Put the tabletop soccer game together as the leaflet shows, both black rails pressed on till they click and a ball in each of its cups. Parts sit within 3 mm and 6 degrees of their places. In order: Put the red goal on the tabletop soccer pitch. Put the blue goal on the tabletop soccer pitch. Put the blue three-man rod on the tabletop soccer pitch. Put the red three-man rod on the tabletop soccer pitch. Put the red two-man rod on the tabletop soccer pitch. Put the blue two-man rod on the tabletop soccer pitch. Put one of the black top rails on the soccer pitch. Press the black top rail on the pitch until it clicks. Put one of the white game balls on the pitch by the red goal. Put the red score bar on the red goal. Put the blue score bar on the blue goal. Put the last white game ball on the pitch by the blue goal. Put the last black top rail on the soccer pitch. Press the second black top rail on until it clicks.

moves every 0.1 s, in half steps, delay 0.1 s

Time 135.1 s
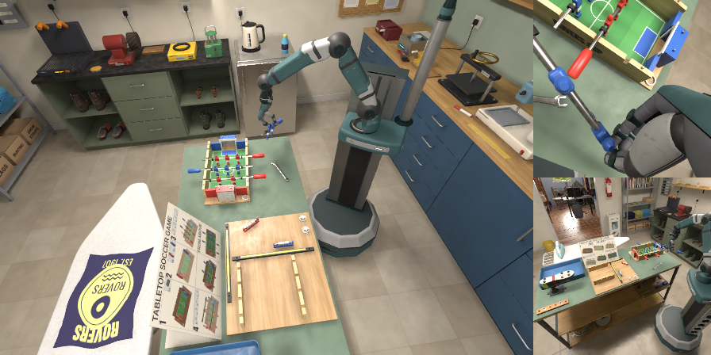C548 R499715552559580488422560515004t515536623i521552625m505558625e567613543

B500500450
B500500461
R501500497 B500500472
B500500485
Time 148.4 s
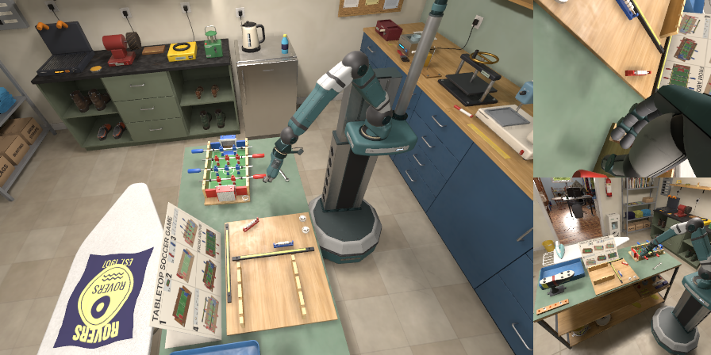C548 R492729463468585541464529411019t515530624i521564625m504564625e577616491

B559500500
B565500500
B569500500
B571500500
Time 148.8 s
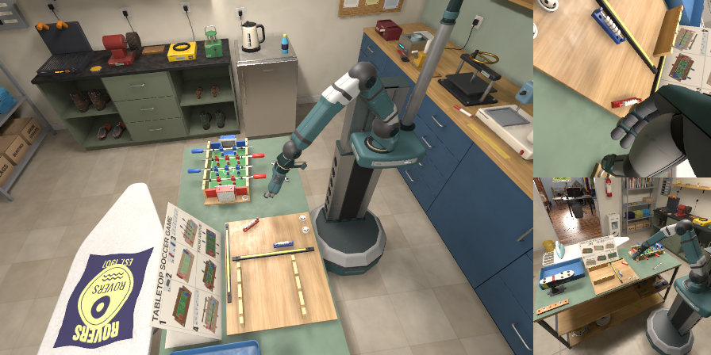C548 R493729438468585541464529411019t515530624i521564625m504564625e578616466

B574500500
B576500500
B576500500
B576500500
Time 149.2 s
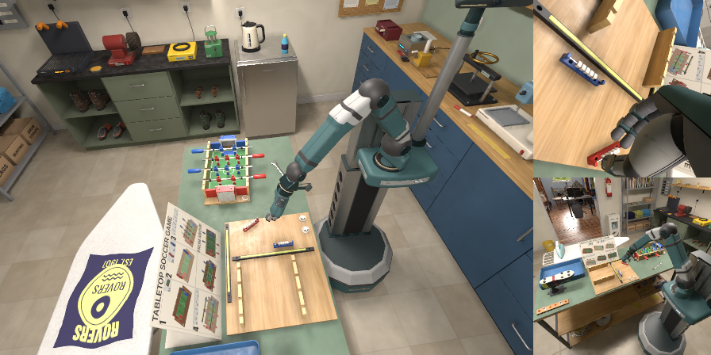C548 R495729408468585541464529411019t515530624i521564625m504564625e580616435

B575500500
B573500500
B570500500
B566500500
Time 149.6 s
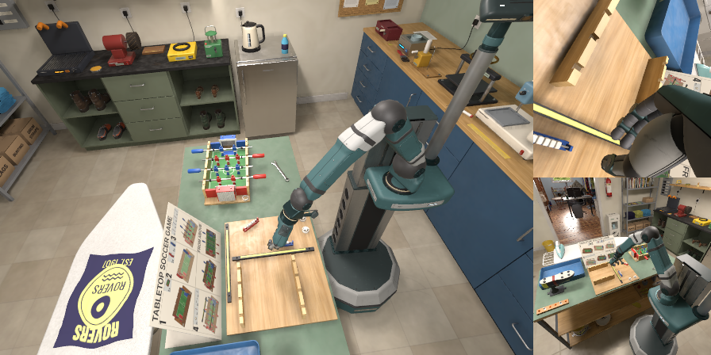C548 R497729378468585541464529411019t515530624i521564625m504564625e582616405

B561500500
B556500500
B549500500
B543500500
